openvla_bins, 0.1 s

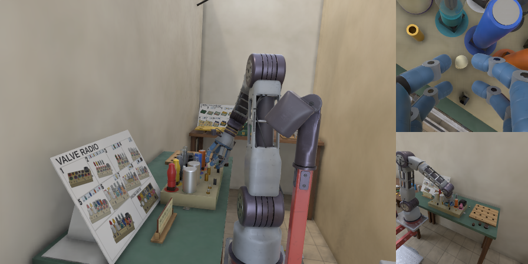R 69 141 1162, -49 87 1, -43 -25 86, 22, tips 18 -19 147, 18 19 147, -18 20 147, -18 -20 147. Base. Camera 426, 4 -98 -18

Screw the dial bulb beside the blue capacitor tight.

128 128 129 136 126 109 45 128 128 128 128 128 128 128 128 128 128 128 128 128 128 128
